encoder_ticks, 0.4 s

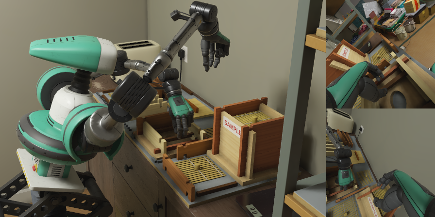R joints 10 133 44 83 140 -82 -8, 497 -247 380, -1 0 -100, 82 57 0, 31, tips 15 24 124, 24 70 125, 6 69 125, -10 40 66, -21 39 59. L joints 118 25 -86 103 107 -57 -17, 457 -110 78, 5 -4 -100, 6 100 -3, 26, tips 15 -27 125, 23 -68 126, 6 -67 126, -10 -40 66, -21 -39 60. Torso joints 99. Base. Camera -234 -1419 842, 39 82 -41, 90 -43 0
2166,3558,2552,2990,3645,1117,1956,31,15,24,124,24,70,125,6,69,125,-10,40,66,-21,39,59,3388,2328,1066,3224,3261,1401,1858,26,15,-27,125,23,-68,126,6,-67,126,-10,-40,66,-21,-39,60,99,0,0,2048

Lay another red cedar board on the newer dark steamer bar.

2168,3562,2555,2985,3646,1113,1956,31,15,24,124,24,70,125,6,69,125,-10,40,65,-21,39,59,3487,2169,1021,3116,3135,1452,1935,32,15,-23,125,23,-71,126,6,-70,126,-10,-41,66,-21,-39,60,97,0,0,2048
